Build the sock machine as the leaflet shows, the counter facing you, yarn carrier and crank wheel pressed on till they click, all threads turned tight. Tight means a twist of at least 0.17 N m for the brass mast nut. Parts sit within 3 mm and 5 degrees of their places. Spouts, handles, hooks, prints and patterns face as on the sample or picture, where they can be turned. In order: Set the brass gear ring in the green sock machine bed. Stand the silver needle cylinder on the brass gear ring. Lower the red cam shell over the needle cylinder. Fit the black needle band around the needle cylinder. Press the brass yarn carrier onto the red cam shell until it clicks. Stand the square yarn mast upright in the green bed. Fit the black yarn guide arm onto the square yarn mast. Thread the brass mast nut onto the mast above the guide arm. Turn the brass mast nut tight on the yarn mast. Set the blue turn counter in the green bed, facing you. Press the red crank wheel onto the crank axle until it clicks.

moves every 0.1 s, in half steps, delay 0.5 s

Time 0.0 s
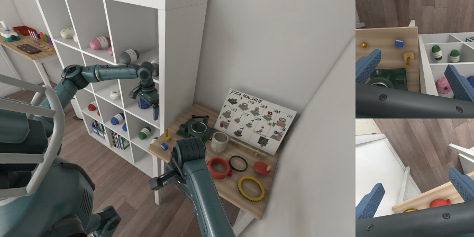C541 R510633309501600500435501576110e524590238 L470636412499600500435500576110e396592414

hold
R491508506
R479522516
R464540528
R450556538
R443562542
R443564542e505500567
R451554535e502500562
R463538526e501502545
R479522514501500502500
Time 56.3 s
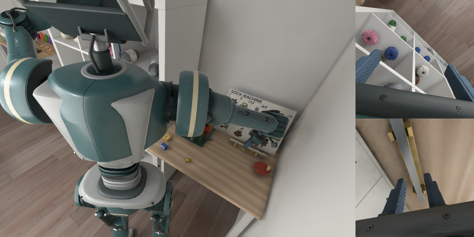C541 R611693417472594519445500416032e586599360 L414590466500600499400500506110e361546414

R500500500499500498468
hold
R500500500500500500500
hold
hold
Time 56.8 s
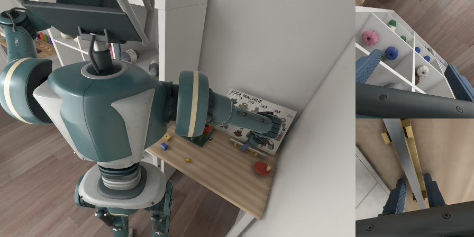C541 R609697418472594519446500416032e584602362 L414590466500600499400500506110e361546414

hold
hold
hold
R500486500499504502500
R498472501498512507500
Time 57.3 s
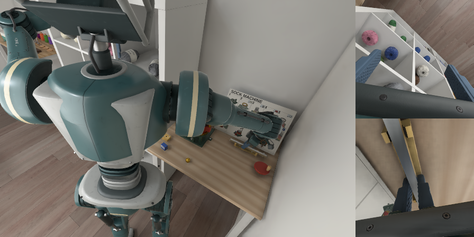C541 R609697418473594518445501416011e584602362 L414590466500600499400500506110e361546414

R494468502494532516500
R485472504490548523500
R473468509487560530500
R464462513486564533500
R451454517482564536500
R437446520478562537500
R425438523477560539500
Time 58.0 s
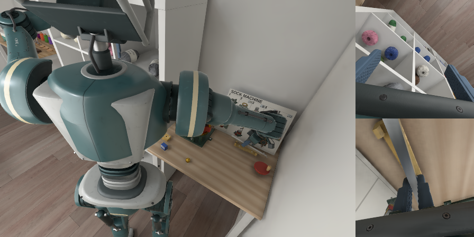C541 R608692418467592521429490430011e586599359 L414590466500600499400500506110e361546414

R422436524475558540500
R429444522474558542500
R441456521472556542500
R448464524470554543500
R452466529468552543500
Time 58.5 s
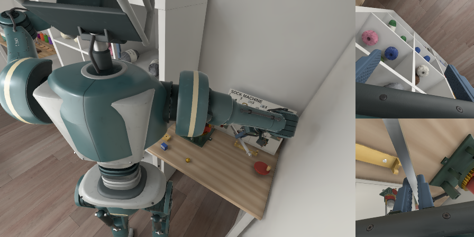C541 R593679424454583531411456485011e590590353 L414590466500600499400500506110e361546414

R452468531466550546500
R453472535465548546500
R454474539463546547500e496510517
R457478540463544549500
R458480544461542549500
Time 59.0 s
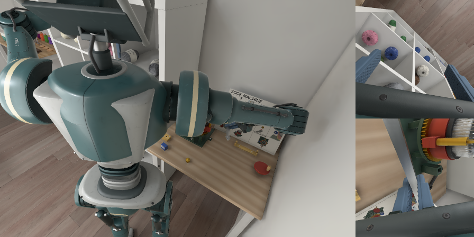C541 R576667431441571539442430542011e591585350 L414590466500600499400500506110e361546414

R461484547459540550500e487540522
R462486551457538550500e482552519
R464492551457534550500e474564521
R467492556457532550500e470564528
R469496556459528548500e465562534
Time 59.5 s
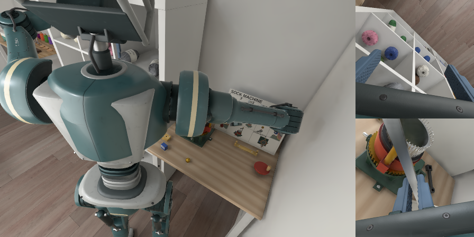C541 R564660441431556545501438578011e590589355 L414590466500600499400500506110e361546414

R477498545466522538500e468548529
R484498533476516527500e474534521
R492498517487508514500
R497500505
hold
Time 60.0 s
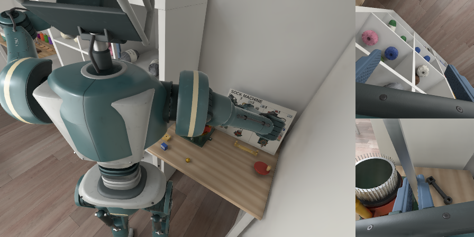C541 R554658456423540550547484587011e583605362 L414590466500600499400500506110e361546414

hold
hold
R501504502502502501500
R501508502504502501500
R501512502e489516499
R502512499e489518499
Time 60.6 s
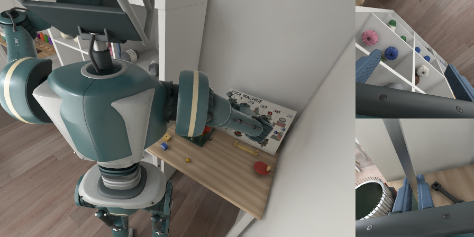C541 R552658461422536551555500584011e579609365 L414590466500600499400500506110e361546414

R500510500
R500508500
R500510500
R498512501
R498512501
R498510501
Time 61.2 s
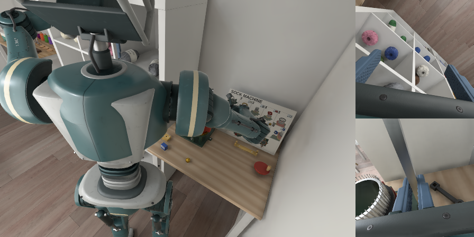C541 R553660461422534552555498583011e577613365 L414590466500600499400500506110e361546414

R498510501
R498510501
R498510501
R498510501
R498510501
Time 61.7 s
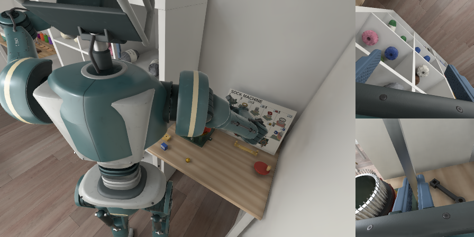C541 R553663461422535552555498583011e576614366 L414590466500600499400500506110e361546414

R499510502
R499510502
R498510501
R498510501
R498510501
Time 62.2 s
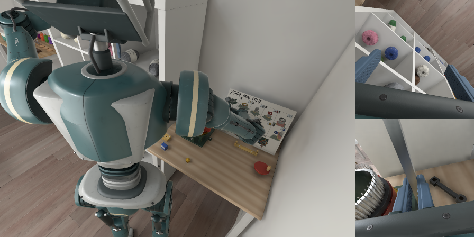C541 R553666461422535552555498583011e575616368 L414590466500600499400500506110e361546414

R498510501
R498510501
R498512501
R498510501
R498510501
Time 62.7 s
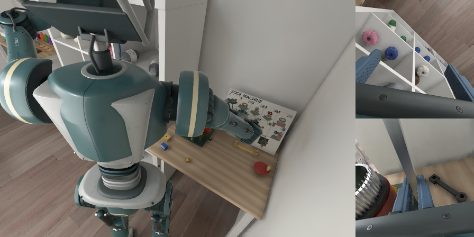C541 R553669461422535552555498583011e573617369 L414590466500600499400500506110e361546414

R498514501
R500500500
R498500501
hold
hold
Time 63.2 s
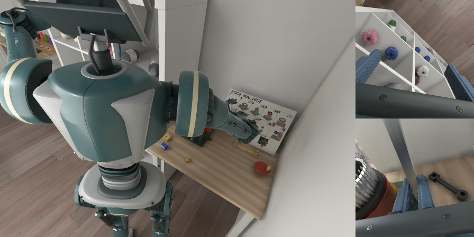C541 R553671461422535552555499583011e572618370 L414590466500600500400500506110e361546414

hold
hold
R498500501500502500510
hold
R498500501501500502500
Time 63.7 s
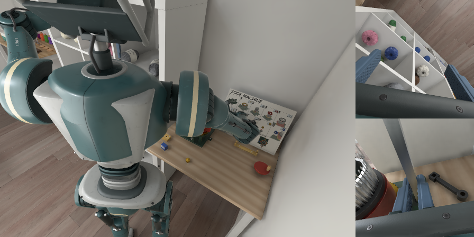C541 R553671461422535552555498583011e572618370 L414590466500600499400500506110e361546414

R500500500
R505500497
R519492487
R534486479501500496500
R539486475506496482500
R537486476509490465500
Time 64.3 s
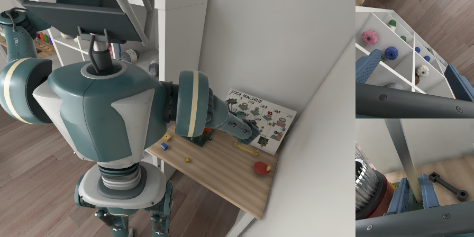C541 R552671461422534553556499583021e572618370 L414590466500600499400500506110e361546414

R533482475513486447500
R527474476516480436511
R515466479515474432500
R506464484512472433500
R499464488508468434500
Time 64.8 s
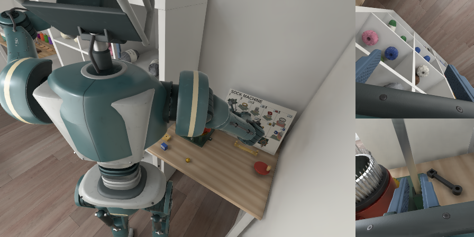C541 R559669457425540552553491584021e578613364 L414590466500600499400500506110e361546414

R495466489504464435500
R491464488500460436500
R488460485494458437500
R485456483491456440500
R483450482487454443500
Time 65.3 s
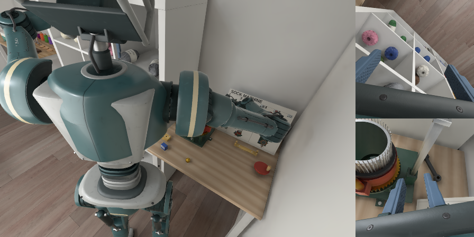C541 R564660451449574545517458589032e588594356 L414590466500600499400500506110e361546414

R478446481482454447500
R477446481481456451500
R479454485484466463500
R486468487488478476500
R494484493493488487500
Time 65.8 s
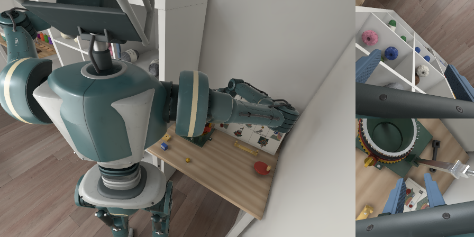C541 R561649447485595528459468585032e589589361 L414590466500600499400500506110e361546414

hold
hold
R500500500
R501500498
R507500494 B501502502
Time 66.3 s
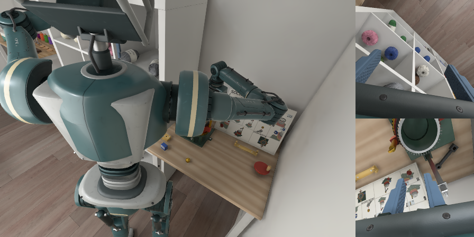C541 R556637443513598514429499570032e585591371 L414590466500600499400500506110e361546414

R512502489500502500500 B502504504
R510500491 B503504504
R505500497
hold
hold
hold
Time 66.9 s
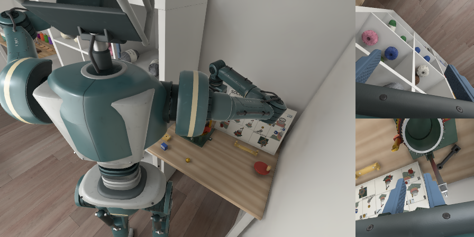C541 R556637443513598513428500569032e585590371 L413590466500600499400500506110e360546414

hold
hold
hold
hold
hold
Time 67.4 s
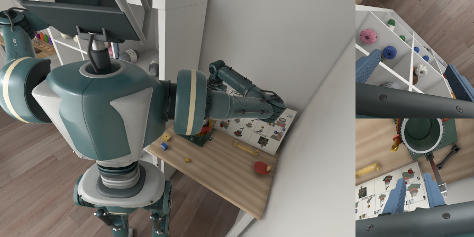C541 R556637443513598513428501569032e585590371 L412590467500600499400500505110e359546414

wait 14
R504500499
R509500496 B500502502
R514500492500502500500 B501505504
R520500489 B502507506
R526500487500502500500 B502509507
R533500483500504500500 B502511509
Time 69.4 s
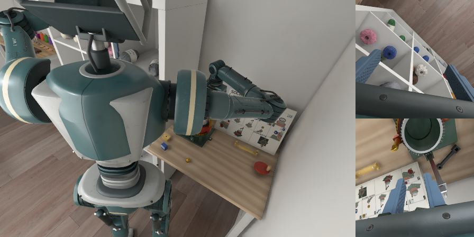C541 R556637443514598513428501569032e585590371 L411590467500600499400500505110e359546414

R538500480500506500500 B502512510
R542498479 B502513511
R546500478500504500500 B502514512
R548500477500506500500 B503516512
R545500476500506500500 B503516512
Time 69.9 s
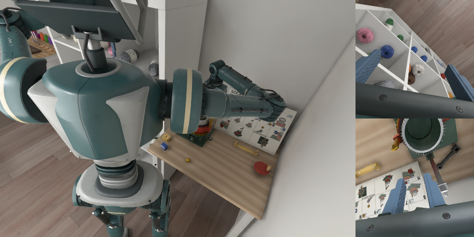C541 R556637443513598513428500569032e583586370 L406590467500600499400500503110e353546413

R546500478500504500500 B503515512
R546500478500504500500 B503514512
R544500478500504500500 B502513512
R540502479500504500500 B502512511
R535500483500504500500 B502511509
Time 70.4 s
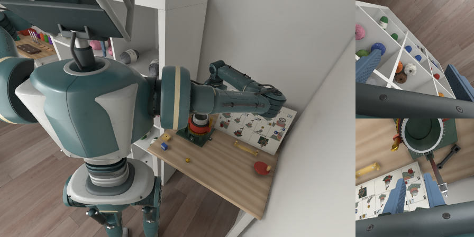C541 R556637443513598513428500570032e577579367 L392590466500600499400500499110e342546410

R529498486500504500500 B502510507
R524500490 B502508506
R516502492 B501505505
R511502495500502500500 B500503503
R509500494
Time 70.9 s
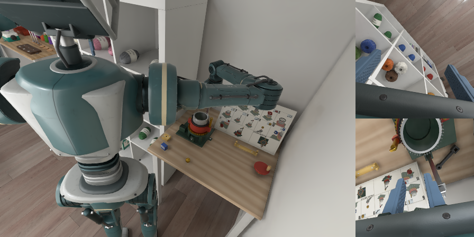C541 R555637443513598514428500569032e570571366 L379590465500600499400500494110e332546407

R512500491500502500500 B501501501
R515500486 B503502503
R516500481500502500500 B506504506
R521500476500504500500 B507506507
R525500471 B508507509
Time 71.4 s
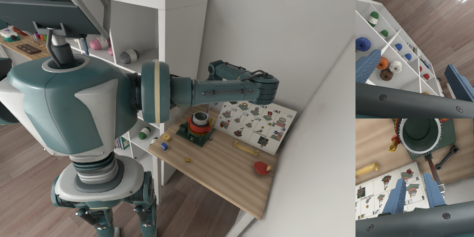C541 R555637444513598514428500569032e567567365 L374590464500600499400500493110e328546405

R532500465500504500500 B509508510
R535500460500506500500 B511509511
R536500457 B512509512
R536498457500504500500e493470465 B512509513
R538500457500506500500 B511510513
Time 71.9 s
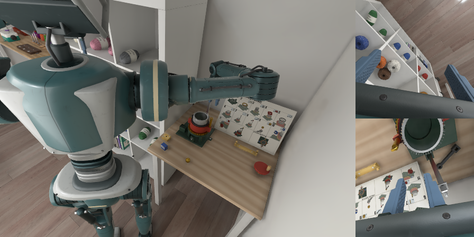C541 R556637443514598513428500570032e564561366 L369590466500600499400500491110e324546406

R540500456500506500500 B511510513
R537498459499504498500 B511509512
R534500462499504498500 B510508511
R530502465500504500500 B509508510
R525500471500504500500 B508507508
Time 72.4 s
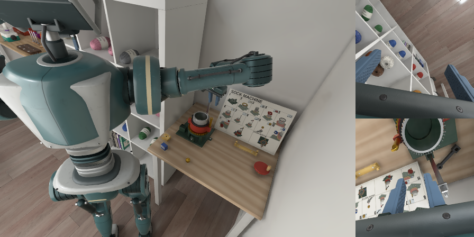C541 R556637443513598514428500569032e556551368 L358590468500600499401500486110e316547406

R521498476 B507505507
R516500483498502501500 B505503505
R510502491 B502502503
R505500497
hold
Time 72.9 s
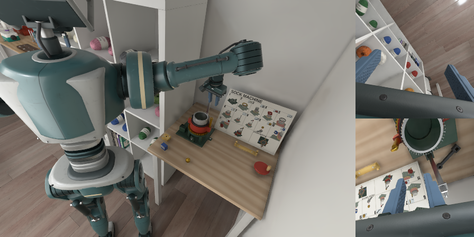C541 R556637443514598514428500569032e547545371 L348590470500600499402500482110e308546406

hold
hold
R519492518498484499500
R541482537493464498500
R557482560491444498500
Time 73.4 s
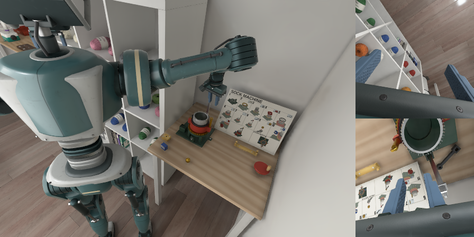C541 R556637443513598513428501569032e545544372 L345590470500600499402500481110e307546406

R560490573489430497500
R551506576489422497500
R537522573489420497500
R521542571489418497500
R504560569491418496500
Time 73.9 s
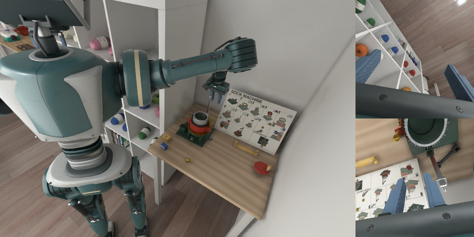C541 R562634448512599512417504555032e547549376 L345590470500600499402500481110e307546406

R489570561491420496500
R478576551491418498500
R466582544494420500500
R456588538494420500500
R446596531494420500500
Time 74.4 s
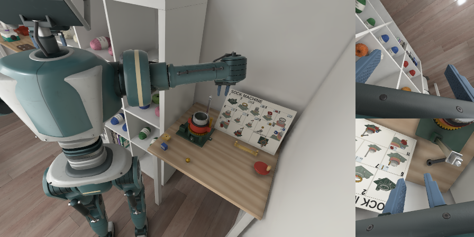C541 R572640468507599508402508485032e549569396 L345590470500600499402500481110e307546406

R438600524494422502500
R434600517496426501500
R433596513496432501500
R444576508499448502500
R460552504499466502500
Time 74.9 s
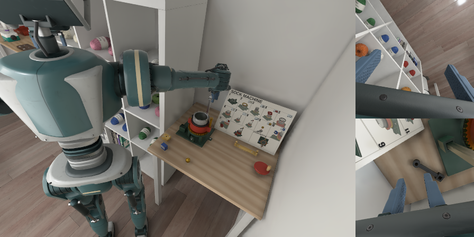C541 R564662481503600503439504421032e541588411 L345590470500600499402500481110e307546406

R481526499500482500500
R494508500
hold
hold
R501512502
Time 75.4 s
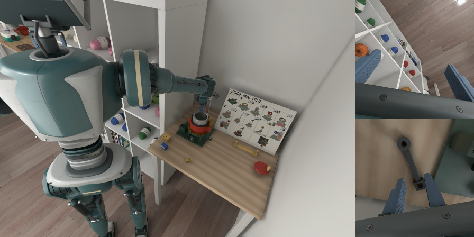C541 R548686485501600500495500400032e532600419 L345590470500600499402500481110e307546406

R501526502
R499536502
R500536500502502499500
R500532500
R500528500
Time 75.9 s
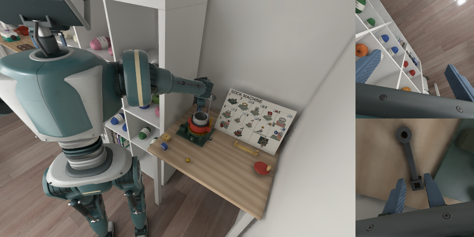C541 R546689485501600500500500400032e532602419 L345590470500600499402500481110e307546406

R500518500
hold
R500500500
R500500500500500500468
hold
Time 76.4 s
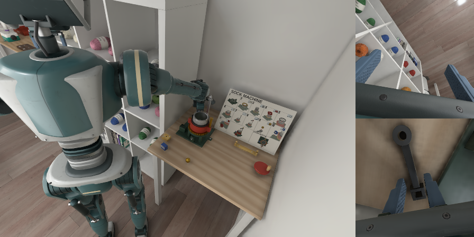C541 R546698485501600500499500400032e526607422 L345590470500600499402500481110e307546406

hold
hold
hold
hold
hold
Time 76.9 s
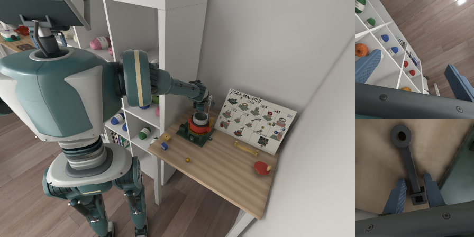C541 R546699485501600501499501400023e525608423 L345590470500600499402500481110e307546406

hold
R500482500498508501500e512484499
R502464499499518502500e525472493
R512442499498538507500
R522424496496558509500
R535410493494562510500
R547402490492558510500
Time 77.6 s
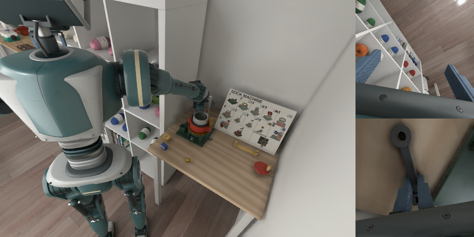C541 R546699485501600500498500400010e526606423 L345590470500600499402500481110e307547406

R555398490492554508500
R559398489494550508500
R559400487491548506500
R558402485489552507500
R549404481487560507500
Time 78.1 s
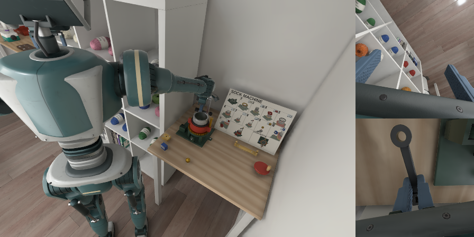C541 R552680484494600499456496410010e535596418 L345590470500600499402500481110e307546406

R537410474486568508500
R518422464482570509500
R499434457480572509500
R478446448479572507500
R462458442479570507500
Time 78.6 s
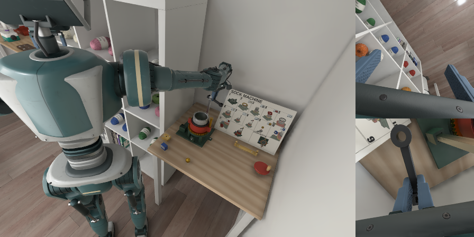C541 R568652480485599496418486444010e538586418 L345590470500600499402500481110e307546406

R444470436477568508500
R431482433475564508500
R434494445481548507500e513444437
R451500461487532505500
R473502482493518504500
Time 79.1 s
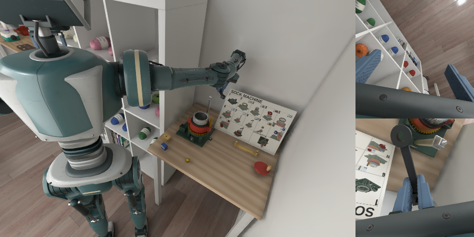C541 R568634468475597494404475510010e546576403 L345590470500600499402500481110e307546406

hold
R500502500
hold
hold
R499504498502500499500
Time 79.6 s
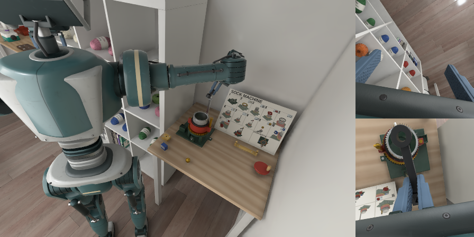C541 R553630454467594493420476555010e549563389 L345590470500600499402500481110e307547406

R499508498
R499510498502502499500
R500510500
R499510498
R500510500
